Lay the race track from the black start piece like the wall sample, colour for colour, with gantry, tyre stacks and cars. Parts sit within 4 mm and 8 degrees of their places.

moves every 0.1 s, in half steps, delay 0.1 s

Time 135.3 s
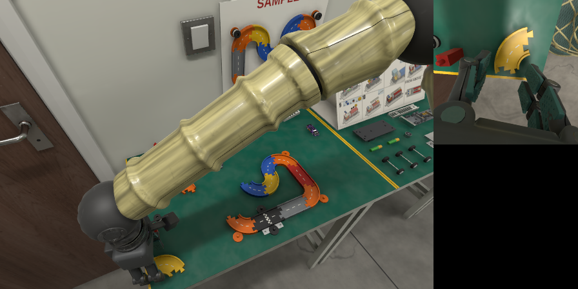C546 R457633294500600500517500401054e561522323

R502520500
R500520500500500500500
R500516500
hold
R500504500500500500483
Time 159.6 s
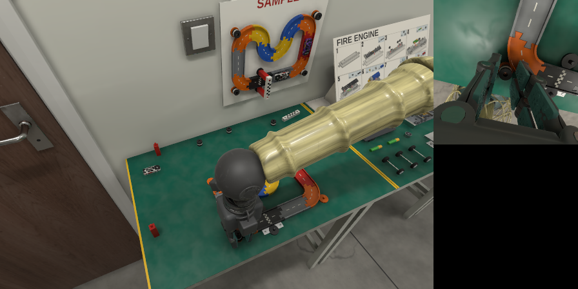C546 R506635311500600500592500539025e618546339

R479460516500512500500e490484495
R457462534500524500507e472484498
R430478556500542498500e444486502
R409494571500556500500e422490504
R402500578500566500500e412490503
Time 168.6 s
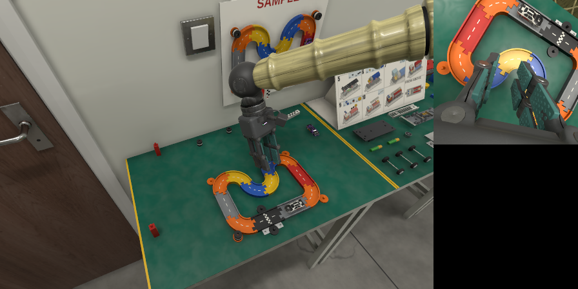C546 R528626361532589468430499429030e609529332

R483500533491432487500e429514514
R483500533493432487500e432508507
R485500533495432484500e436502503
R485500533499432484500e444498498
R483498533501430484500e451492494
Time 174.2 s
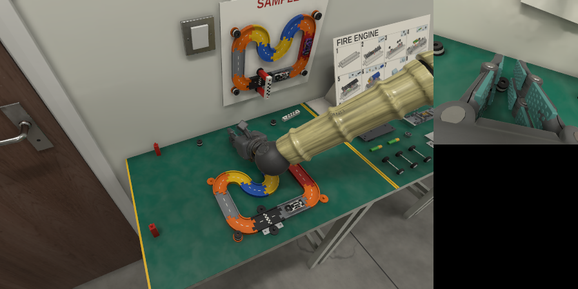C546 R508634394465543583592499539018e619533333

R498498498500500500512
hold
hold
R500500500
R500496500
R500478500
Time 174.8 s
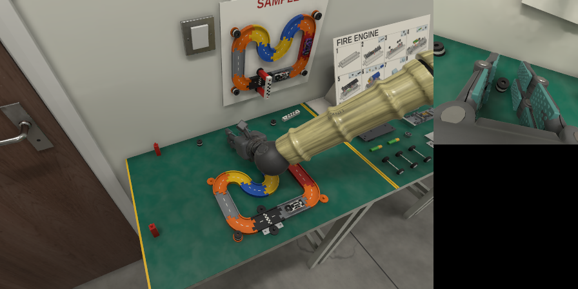C546 R508634394465543583592499539030e619532333

R500462500500504500500
R502466500490520497500
R502482502477538492500e430442475
R500492502469550492500e414448477
R502496500467554495500e416464483
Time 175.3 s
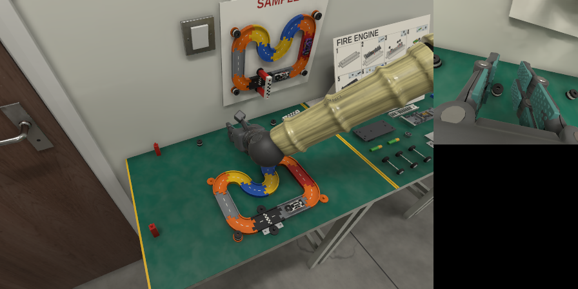C546 R508628394481552583598500522030e608521327

R504498500466556497500
R502498500466556499500e444496500
R498498498466556503500
R500500498466554507500e471522516
R502498496469554511500
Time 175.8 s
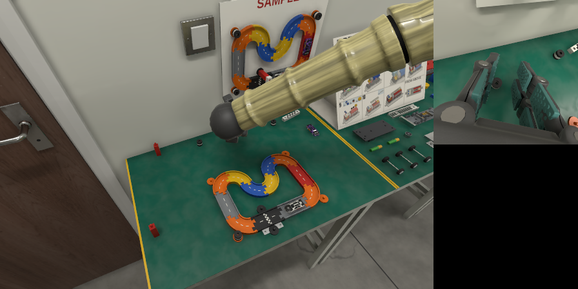C546 R509627394518576563596500472030e595520328

R504500494471554514500e494530521
R502500494471554516500
R502500496474554520500
R500500496476554522500e518534521
R500502496478552524500
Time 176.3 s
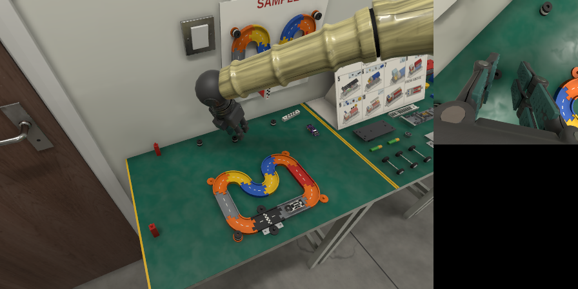C546 R509627393527592528570501429030e595528333

R498502502480552526500
R495500508484554529500e533532515
R493500509486554531500e541530515
R495504508490550531500e543524511
R495514508494536523500e531522510
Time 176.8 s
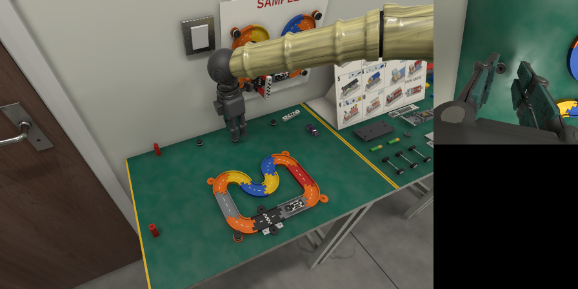C546 R508627394509600503528500404030e605536337

R494522506497522512500e517522509
R494518504498510506500e506512506
R498508502
hold
hold
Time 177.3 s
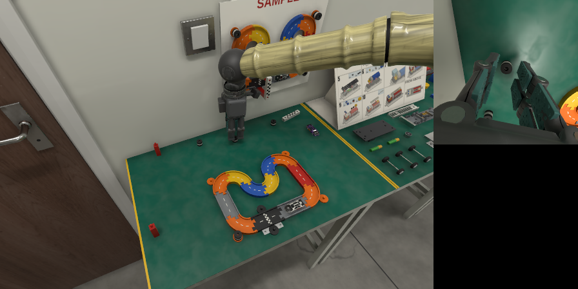C546 R507631395500600500514500401030e607539338

hold
hold
R500510498
R500522496
R500526498
R500518500
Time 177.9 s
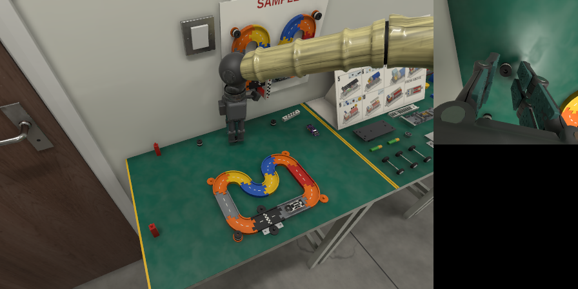C546 R508635395500600500514500401030e606540338

R500508500
R498504498500500500482
hold
hold
R500498500
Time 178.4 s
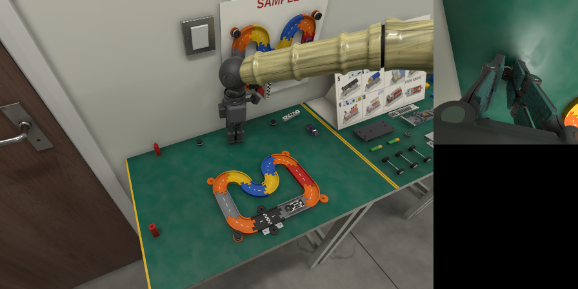C546 R507636395500600500514500401015e606540339

R500494500
R498474496500498500500
R493454487500492500500e507484491
R480448455500482500500e507476487
R468458424500474500500e501470484
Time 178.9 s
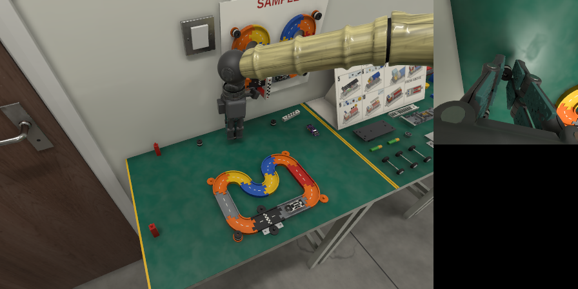C546 R505628391500600500521500402015e607537337

R456474401500468500500e493470485
R451490392500464500500e485478489
R451500392500462500500e481484493
R454502395498464500500e478488496
R461508409498472500500e476494498
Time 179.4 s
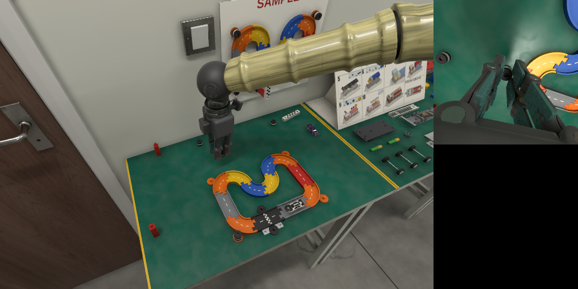C546 R493625363500600501551501414015e603531334

R468520426498478500500e476502502
R478532456498486500500e481510508
R490536479498492500500e487516509
R498524494
R500508498
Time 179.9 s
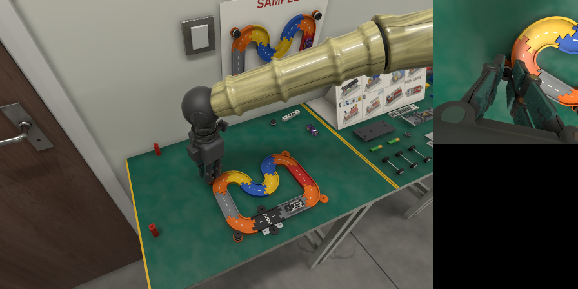C546 R488632353500600500561500421015e599532335

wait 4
R500500500
hold
R500500502
hold
R500500500
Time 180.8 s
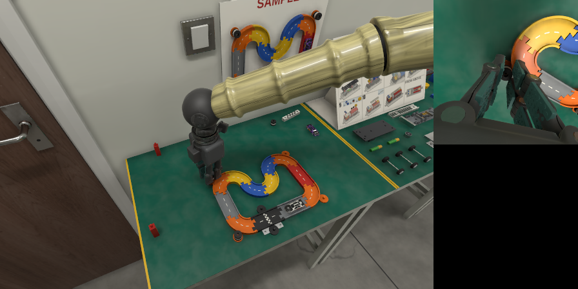C546 R488632353500600500561500421015e599533335

hold
R500502500
R500506498
R498510498
R498510500
R500508500
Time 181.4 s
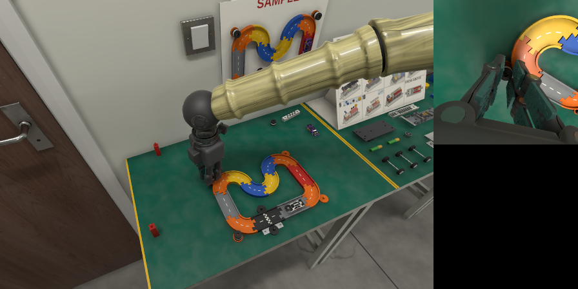C546 R488634353500600500561500421015e598533335

hold
hold
hold
R500504500
R500506500
hold
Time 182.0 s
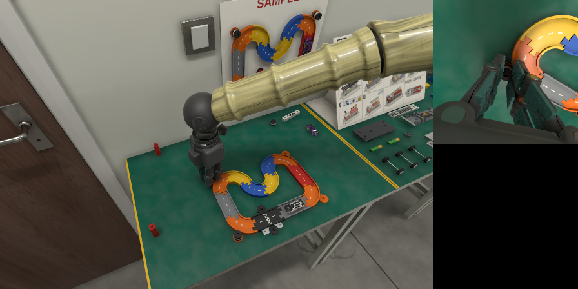C546 R488635353500600500561500421015e598534336

R500500498500500500511
hold
R500500500
hold
R498498500
R498484500
